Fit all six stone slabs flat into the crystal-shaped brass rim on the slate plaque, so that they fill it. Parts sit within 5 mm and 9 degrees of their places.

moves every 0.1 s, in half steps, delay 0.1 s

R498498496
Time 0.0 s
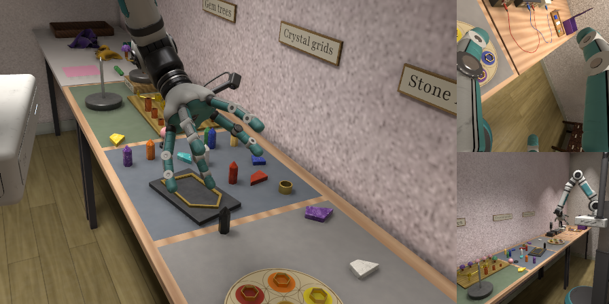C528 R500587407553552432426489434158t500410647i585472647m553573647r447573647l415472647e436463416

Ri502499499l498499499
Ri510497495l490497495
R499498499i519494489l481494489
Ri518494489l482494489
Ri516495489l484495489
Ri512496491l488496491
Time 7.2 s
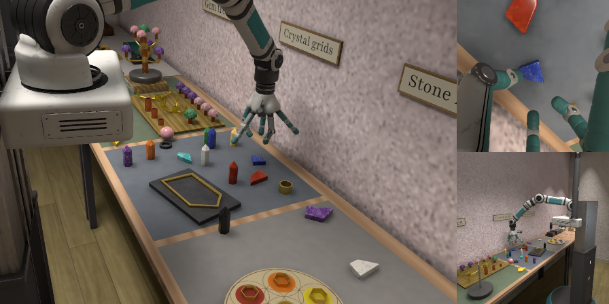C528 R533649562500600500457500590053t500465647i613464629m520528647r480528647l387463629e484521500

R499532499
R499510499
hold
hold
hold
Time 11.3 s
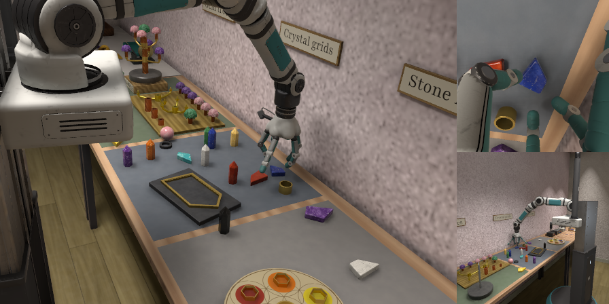C528 R548658544500600500597500476053t500465647i613464629m520528647r480528647l387464629e494526492

R496520499
R496530499
R497534497500502500500t500502500m499499500r501498500
R497530497t500504499i499500501m498497499r502497499l501500501
R499522499t500501500i499500500m499499500r501499500l501500500
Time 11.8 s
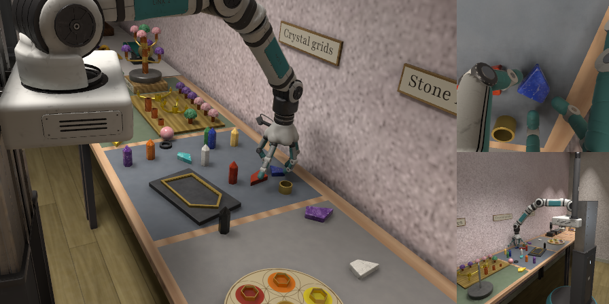C528 R548664544500600500597500476053t500466647i613464629m520528647r480528647l387464629e494531493

R499510499
Ri501500499l499500499
Ri504499496l496499496
Rt500502500i504499497m499498500r501498500l497499497
Rt500506500m497495500r503495500l497499497
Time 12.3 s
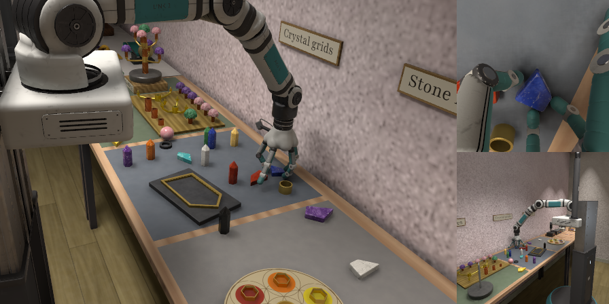C528 R548668545500600500597500476050t500467647i610464632m519527647r481527647l390464632e494534493

R500498497t500509500i502499498m495493500r505493500
Rt500505500m494491500r506491500
Rt500501500m498498500r503495500
Rt500504498m498497498r501498499
Rt500512495i498501502m495493495r504496496l500500499
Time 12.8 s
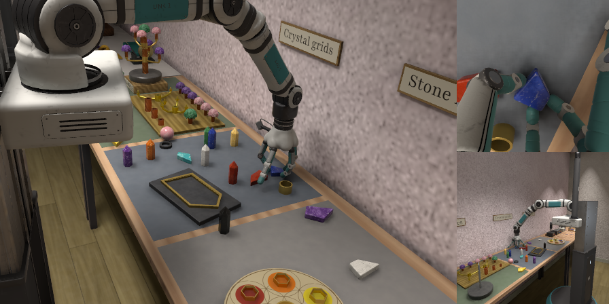C528 R548667545500600500597500476038t500472648i613463629m516522648r485520648l390464631e494534493

Rt500515494i494502505m493491495r506494495l503501503
Rt500513494i493502506l506502505
Ri494502505m494490495r506493496l506502505
Rt500511495i494502505l506502504
Ri494502505l505501503
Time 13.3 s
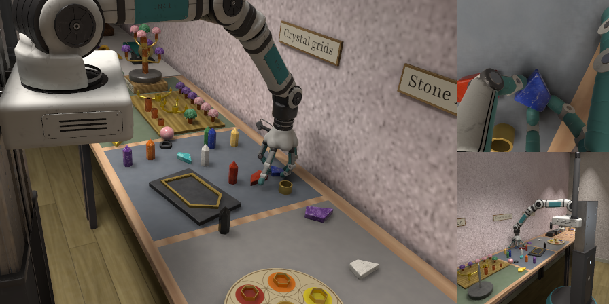C528 R548668545500600500597500476036t500475646i606466635m516523647r485521646l396466637e494535493

Ri494502504l504501503
R497494497i494502504l506502504
R497476497
R497454497500498500500i495502503m493489495l502501501
R491430495500490500500l501500500
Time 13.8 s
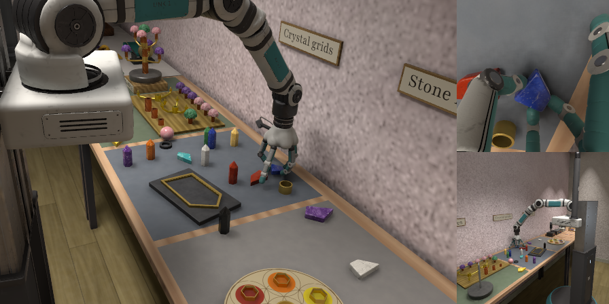C528 R548664545500600500597500476036t500475647i598468641m516523647r485521646l404469642e494533493

R484414491500480500500t500512495i496501502l501500500
R474416487500466500500t500513494i497501502m492488494r507491495l503501501
R463430485500454500500t500515493i497501501m491486493r508490495l504501502
R455452484500446500500i497501501r508490494l504501502
R452468481499440501500l504501502
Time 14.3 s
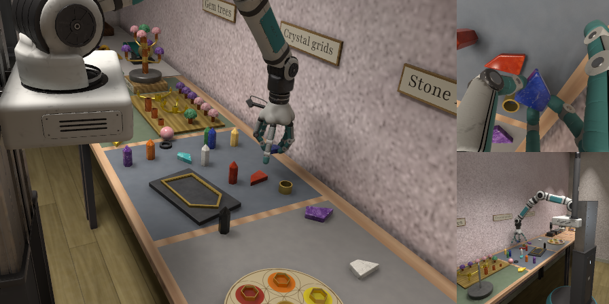C528 R541645542501600500600499506036t500475647i592470644m516522647r486520646l407470643e490511491

R451482480499436501500i497501501
R449490478500436500500
R449496478500436500500
R449496478499436501500
R449498478499436501500
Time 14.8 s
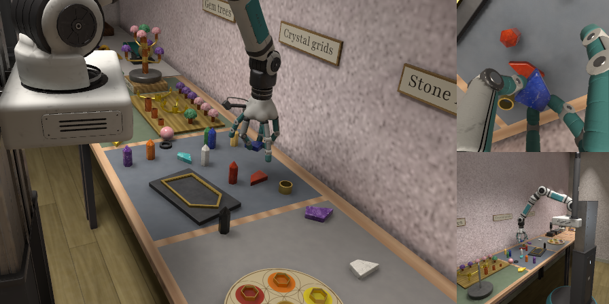C528 R527642537500600500578500562035t500475647i589471645m516522647r486520646l410471645e484500490

R449498478500434503500
R450498481501434501500
R448498480500436500500
R449496478500436500500
R449496478500436500500
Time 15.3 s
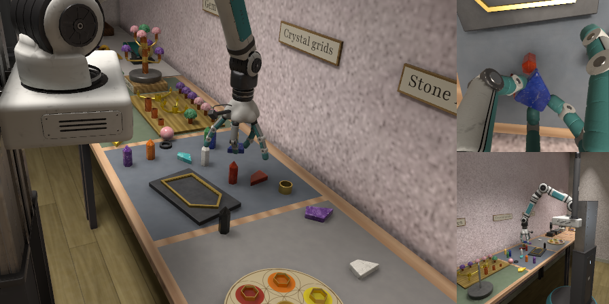C528 R513642531500600500527500596035t500475647i589471645m516522647r486520646l410471645e479493490

R451498480500436500500
R449498478499436501500
R448496480499434501500
R448498480501434501500m490486492r508492495
R449498478501436501500
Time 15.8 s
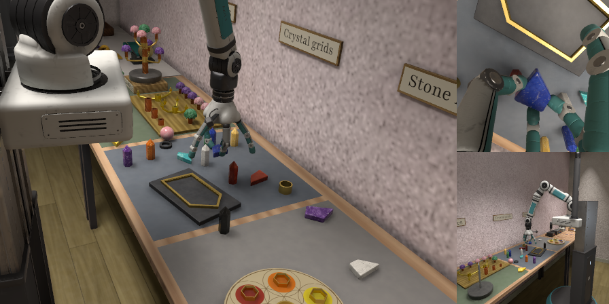C528 R500642526500600499465501594035t500475647i589471645m516522647r486520646l410471645e474488490

R451498480500436500500
R449498478500436500500
R449498478500436500500
R451498480500436500500
R449500478500434500500
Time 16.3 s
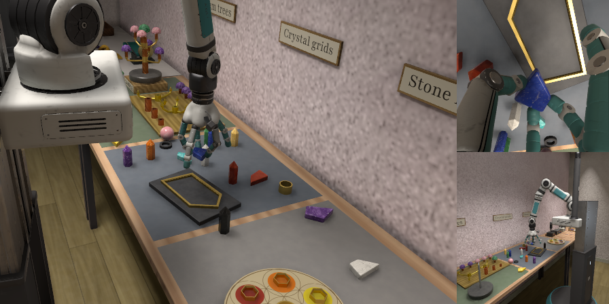C528 R486642521500600500417500556035t500475647i589471645m517522647r486520646l410471645e468484491

R449502478500434500500
R450508481501436501500
R452518481501440501500
R458530481500446500500
R471536487500464500500
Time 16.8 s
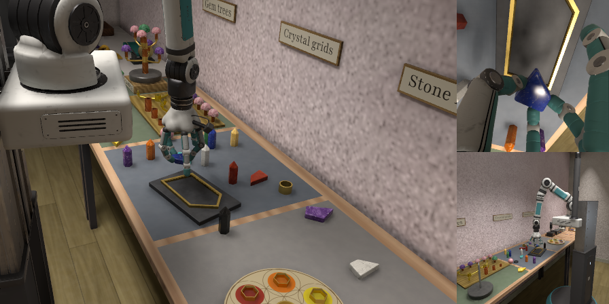C528 R473645516500600500400500499035t500475647i589471645m517522647r486520646l410471645e462483493

R485536492500484500500
R496522496500494500500
hold
hold
hold
R497512497
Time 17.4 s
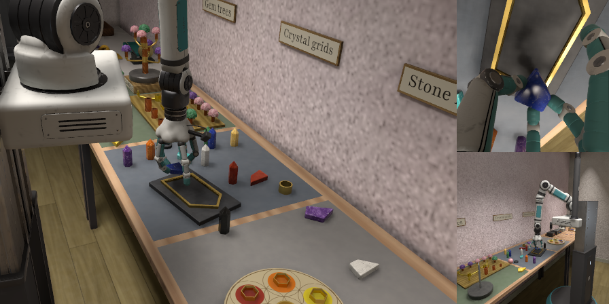C528 R470652515500600500401500486035t500475647i589471645m517522647r486520646l410471645e462489498

R497528497500502500500
R499534499
R499532499
R498522496t501516492r507492495
R500512497
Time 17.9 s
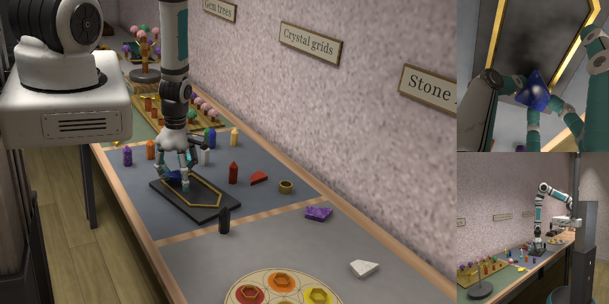C528 R470659515500600499401500487035t500475647i589471645m517522647r486520646l410471645e464495502

R500508497
R499506499
hold
hold
hold
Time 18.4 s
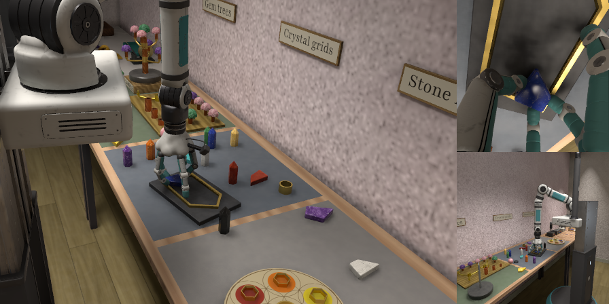C528 R470662515500600500401500487036t500475647i589471645m517522647r486520646l410471645e464498503

Rt501508497m495493497r504496498
Rt500499500m500499500r500499500
Rm500501500r500501500
Rm500501500r500501500
Rt500500499r500501499
Rm501501499r499501499
Rt500495499i502499499m503504499r497504499l498500499
Rt500494500i511496494r496505500l488496493
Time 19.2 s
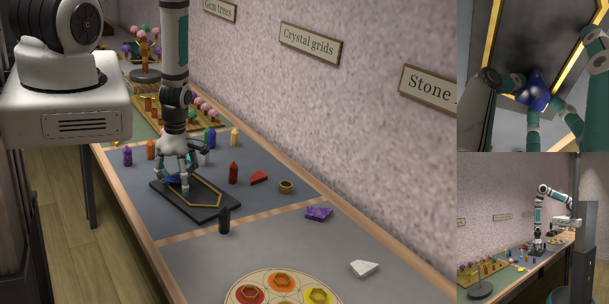C528 R470662515500600500401500487040t500472647i589471645m518524647r485522646l410471645e464498503

Rt500496500i516495491m501502500r497504501l487496492
Rr498502501l485495490
Ri512496491l488496491
Ri509497492l491497493
R500488497i507498494l493498495
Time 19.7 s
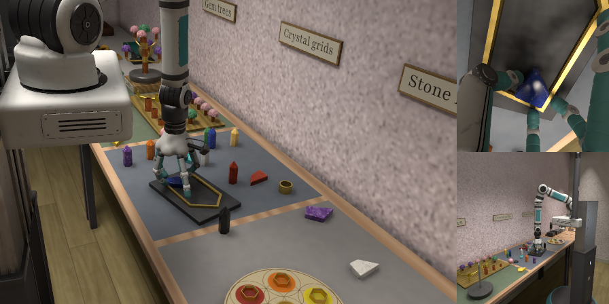C528 R470662515500600500401500487049t500467646i605466636m519527647r481526646l394466635e464498503

R498470496
R507450498500504500500i503499498
R524432506500510500500
R547430513500518500500t500496500m502503500r497503500l498499498
R569444520500526500500t500495500m503504500r497504500
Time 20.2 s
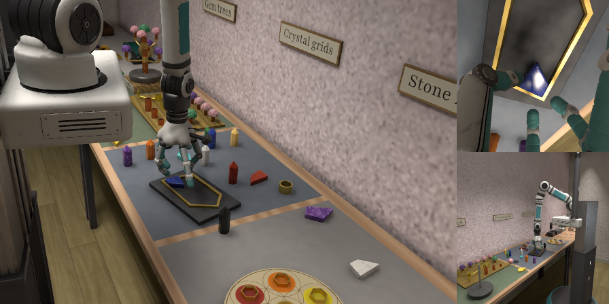C528 R472652515500600500400500491049t500467646i613463629m519527647r481526646l389464631e463489498

R583462527500532500500
R592476530500536500500l499500499
R595486530500536500500
R595492530501536499500
R592498530501536499500
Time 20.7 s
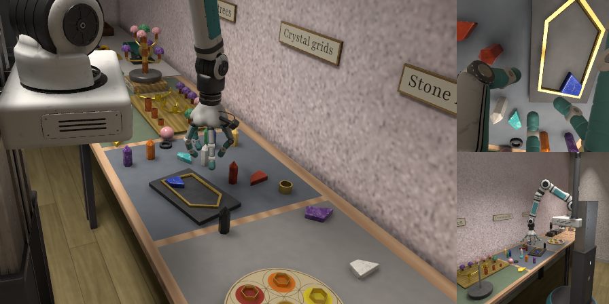C528 R495642523500600500402500521059t500462646i613463629m522530647r478530646l387463629e472486490

R590502529500534500500
R593508528500534500500
R593516528500536497500
R585528526500532497500
R572544522501528499500
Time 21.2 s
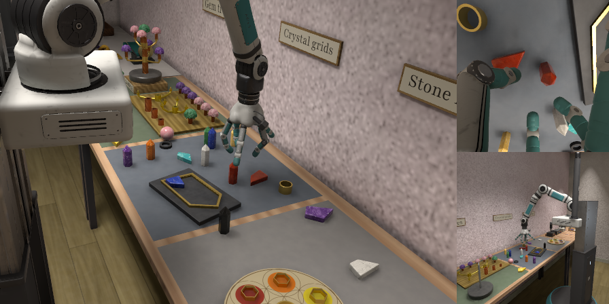C528 R521644532500600500415500553059t500462646i613463629m522531647r478530646l387463629e483497490

R549552515501520499500
R523546507501510499500
R506530500
hold
hold
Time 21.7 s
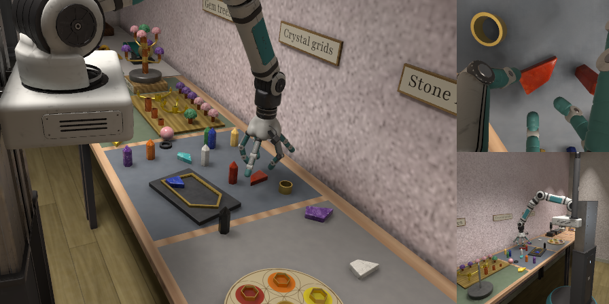C528 R533656536500600500424500566059t500462646i613463629m522531647r478530646l387463629e490512492

hold
R499498499
R499504499
R500516497
R500526497
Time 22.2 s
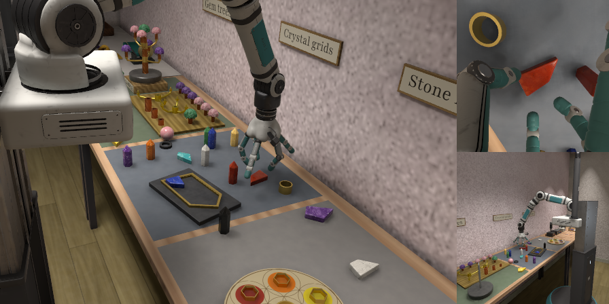C528 R533657536500600500424500565059t500462646i613463629m522531647r478530646l387463629e490512492

R499536499
R497536497m500499500
R499528499t500504499i499500501m497496499r502497499l502500501
R500516497t500501500i499500500m499499500r501499500l501500500
Rt500502499m498498499r501498499
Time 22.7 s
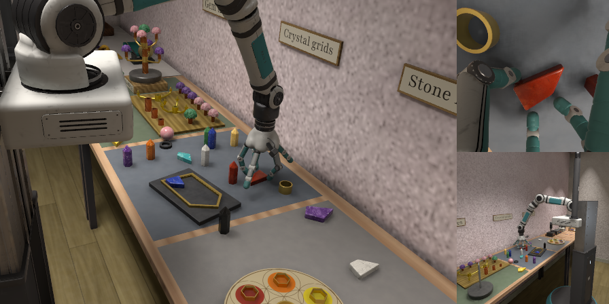C528 R533666536500600500424500565058t500463646i613463629m522530647r478530646l387464629e491520494

R500498497t500507498i498501502m496495498r504495498l502501502
R499498499t500502500i502499498m499499500r501499500l499500499
Rt500503501m498497501r502497501
Rt500504502m497496502r503495502
Rt500509501m495492501r506492501
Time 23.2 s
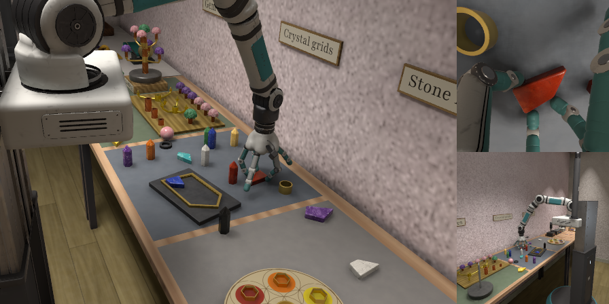C528 R533667536500600500424500565049t500468646i610464632m519526646r481527646l388464630e491521494

Rt500502499m498497499r502498499l499500500
Rt500506497i500501500m497495497r503495497l501500502
Rt500512493i497501503m494492494r506491494l504501504
Rt500514493i494502505m493491494r507490494l506502505
Rt500515493i494502505m493490495r507489495l506502505
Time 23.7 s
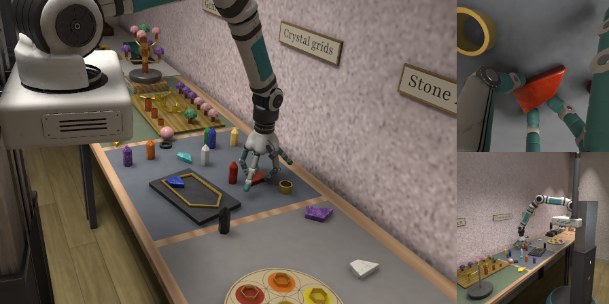C528 R533667536500600500424500565040t500471646i609465633m516522646r484523646l388464630e491521494

Ri494502504m494491496l506502505
Ri495502504r506489495l506502505
Ri496501503l506502505
Ri495502503m494490495l506502504
R500494497i499500501l506502504
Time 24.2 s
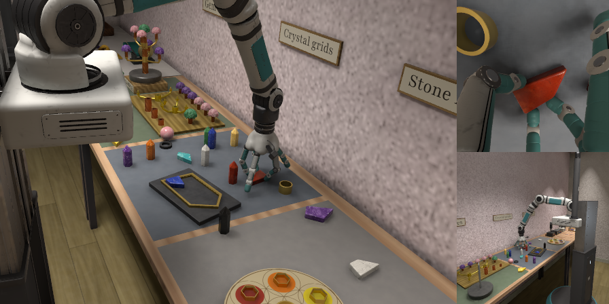C528 R533667536500600500424500565039t500472646i601467639m515522646r484523646l397467638e491521494

R498478496
R494456495500502500500i498501501r505488495l505502503
R488430492500508500500i499501501m495490496
R482412487500514500500
R468410479500526500500i499500501l503501502
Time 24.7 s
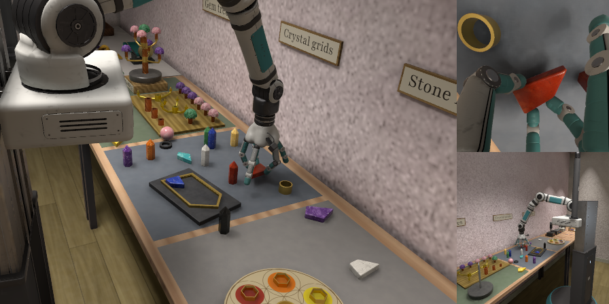C528 R532659535500600500426500567039t500472646i598469641m515522646r484523646l405469642e490513492

R452420470500538500500i501499499m495490495l503501501
R440440462499548501500
R432458456499556501500
R426474454500560500500l503501501
R426484451500562500500
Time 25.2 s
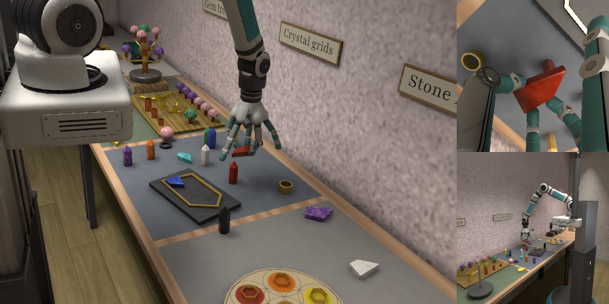C528 R519640527501600500457500590038t500472646i597468642m515522646r484523646l409471644e481491487

R426492451500564503500
R424498452500564503500
R423502451500564500500
R424508452500564500500
R426518451499562501500
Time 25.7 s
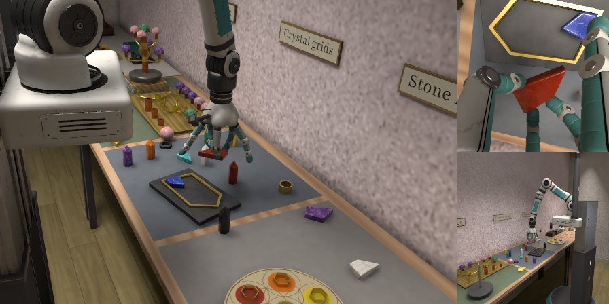C528 R498638514501600500517500599038t500472646i597468642m515522646r484523646l411471645e473481484

R431530453499558501500
R440548462500550500500m496490496r504487495
R453562471501540501500
R474560481501522501500
R490546491500508500500
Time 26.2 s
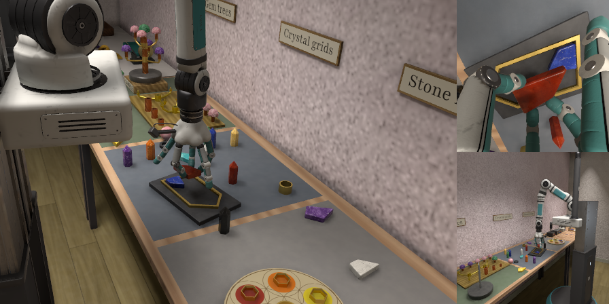C528 R481650503500600500562500578039t500472646i597468642m515522646r483522646l411471645e472486490

R497522497
R499504499
hold
hold
hold
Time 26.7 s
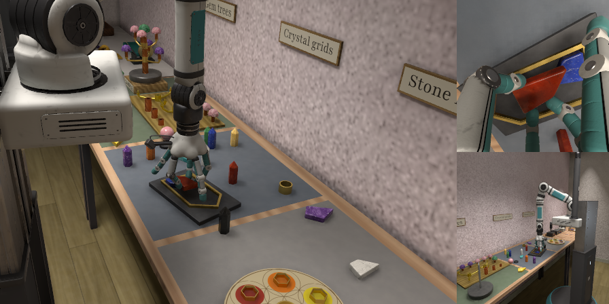C528 R479656502500600500565500576039t500472646i597468642m515522646r483522646l411471645e474492494

Rm497490495
hold
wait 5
Rm498490496
hold
hold
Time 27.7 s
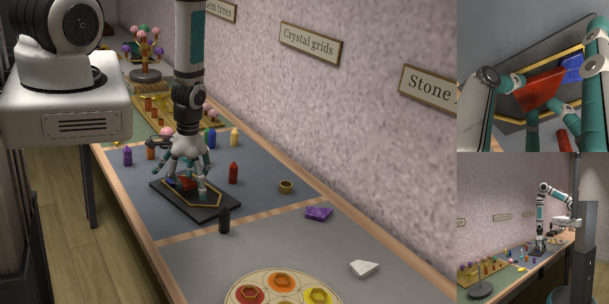C528 R479656502500600500565500576038t500472646i597468642m515521646r483522646l411471645e474492494

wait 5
R500506497501496501500
R498514496500494503500
R498514496500496503500
R499512499
R500508500
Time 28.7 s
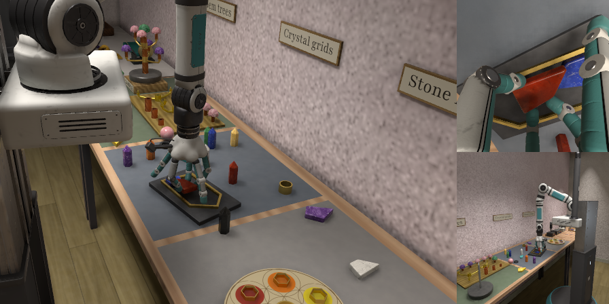C528 R479659502499600499563501578038t500472646i597468642m515521646r483522646l411471645e474495495

R499504499
R499504499
R499504499
R499504499
R499504499
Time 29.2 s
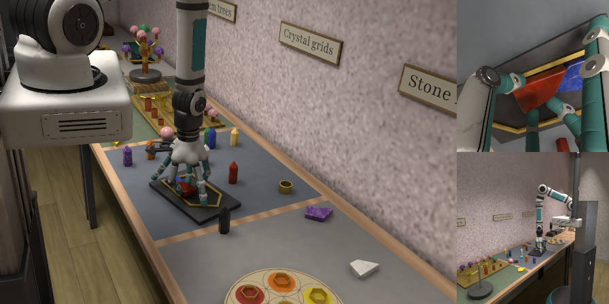C528 R479661502499600499563501578038t500472646i597468642m515521646r483522646l411471645e475497496

hold
Rt499515493m499490497r504487494
R500498497
hold
hold
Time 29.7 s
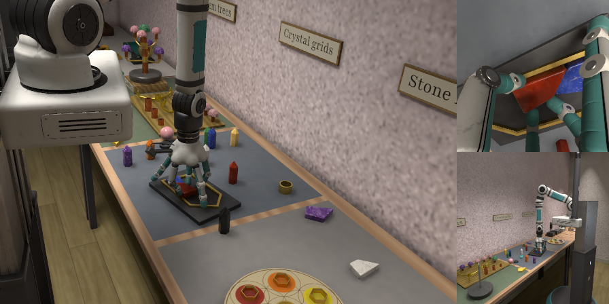C528 R479662502499600499563501578039t500472646i597468642m516521646r483522646l411471645e475498496

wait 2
Rt500509496i501500499m499495498r502493497
Rt500501500i501500500m500499500r500499500
Rt500499500m501500500r500501500
Rm501501500
Rt500500499r499500500
Rt500499500i499500501m501501500r499500500
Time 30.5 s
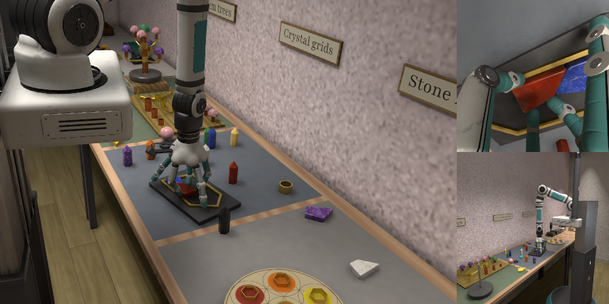C528 R480662502499600499563501578042t500470646i597468642m516523646r483524646l411471645e475498496

Rt500498500i500500501m503502500r498502500l498499499
Rt500498500
Ri505498496m503503500l492497496
Ri510497493m501502500l488496493
Ri508497494l487496492
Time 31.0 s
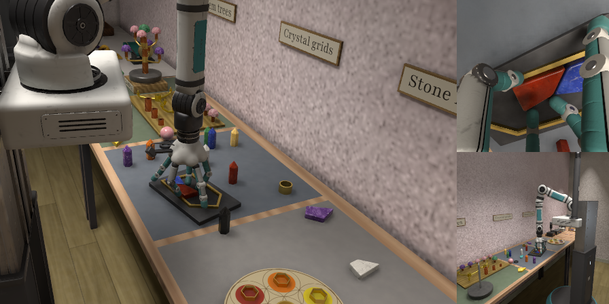C528 R479662502499600499563501578048t500468646i597468642m519525646r481526646l407470643e475498496

Ri512496490m500501500r500501500l487496491
R498490496l490497493
R498470496501500499500i507498494l492497494
R503460494i504499496l495498495
R507468490500502500500l497499497
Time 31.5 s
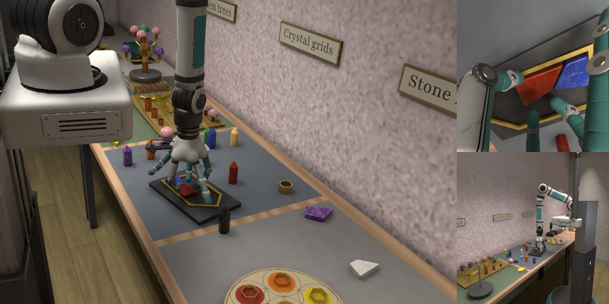C528 R480658502500600500563500578049t500468646i606465635m519526647r481527646l389464631e475495495

R512478490i504499497
R515482489500502500500l496499496
R514482491500504500500l496499496
R512482490i504499497
R514482488500502500500i504499496
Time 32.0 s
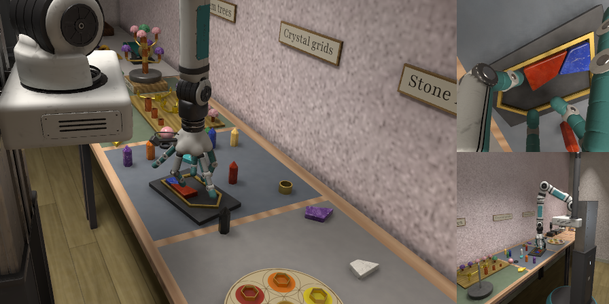C528 R483652500500600500565500576049t500468646i609465633m519527647r481527646l390464632e475489490

R515482489500502500500i504499496
R525480485500504500500t500497500i503499497m502502500r498502500
R552478467500510500500t500495500m502503500r497503500
R577478451500514500500m502503500
R590484444500516500500
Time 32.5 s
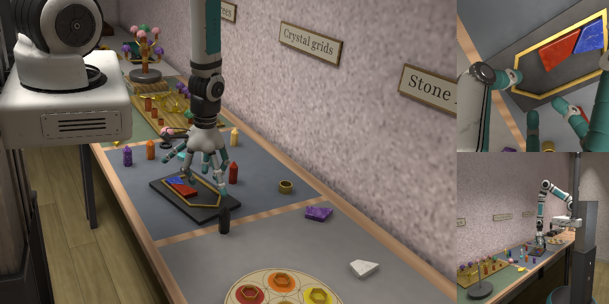C528 R493647494500600499569500572055t500464646i613464629m521528647r479528646l390464632e479485483

R591492442500516500500
R590496444500516500500
R591498445500516500500
R590498444500516497500
R590498444500514497500
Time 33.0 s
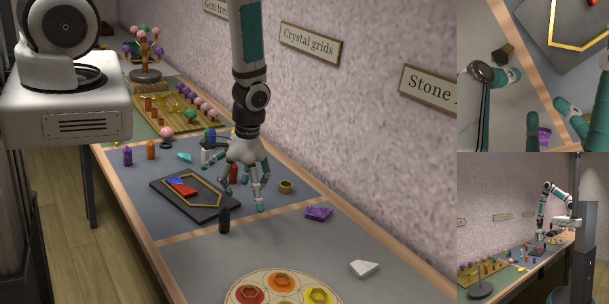C528 R518646479499600500579501561058t500463646i613464629m522530647r478530647l390464632e492485467

R590498444499514499500
R590498444500516500500
R591498445500516500500
R591498445499516499500
R590498444500516497500
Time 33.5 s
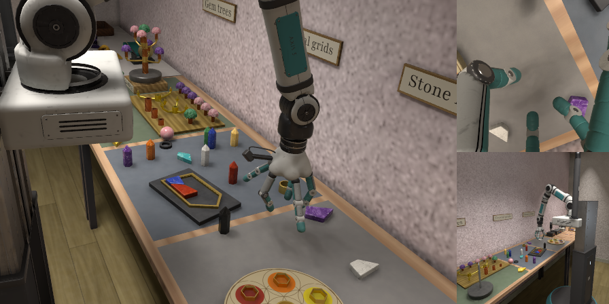C528 R544646464499600500587501549058t500463646i613464629m522530647r478530647l390464632e501490453

R590500444500516497500
R590500444499516499500
R590502444499516499500
R591506445500516500500
R587512447501516499500
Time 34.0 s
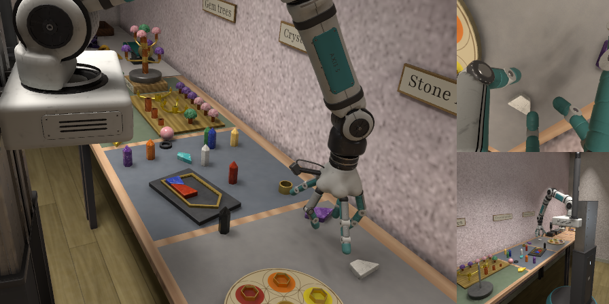C528 R569646449500600500594500535058t500463646i613464629m522530647r478530647l390464632e509500443

R581524450500514497500
R569534457499512499500
R541540473
R515536489500502497500
R503520497
